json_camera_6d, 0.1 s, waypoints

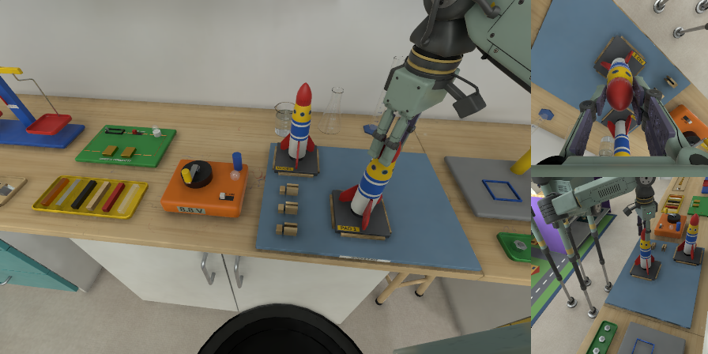R 233 -55 462, 0 67 74, -83 41 -37, 37. Base. Camera 538, 0 -67 -74
{"arm": {"position": [0.233, -0.055, 0.462], "rotation": [0.552, 0.616, -0.562, -0.834, 0.409, -0.371], "gripper": 0.037}, "base": [0.000, 0.000, 0.000]}

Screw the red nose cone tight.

{"arm": {"position": [0.233, -0.055, 0.463], "rotation": [0.969, 0.183, -0.166, -0.248, 0.717, -0.652], "gripper": 0.044}, "base": [0.000, 0.000, 0.000]}
